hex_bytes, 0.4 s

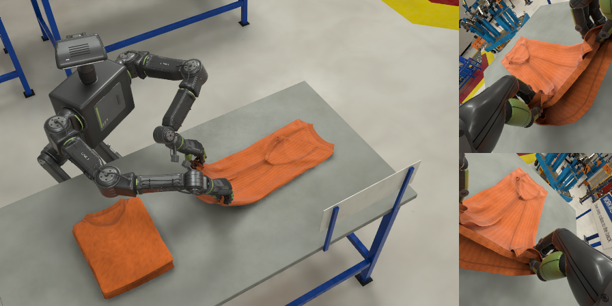R -54 1602 1119, 1 100 0, 87 -1 50, 0, tips 17 45 121, 22 59 126, 4 57 124, -12 54 122, -28 55 109. L -155 1606 1283, 0 100 0, -97 0 -26, 0, tips 17 -45 122, 21 -60 126, 4 -58 124, -13 -54 122, -28 -56 109. Base. Camera 1721, -1 77 64, 100 1 0

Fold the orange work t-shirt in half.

81B90C64480080B837FFF80080080080080080080080080080080080080080080079472D6477FE800744FFF800800800800800800800800800800800800800800800800800800
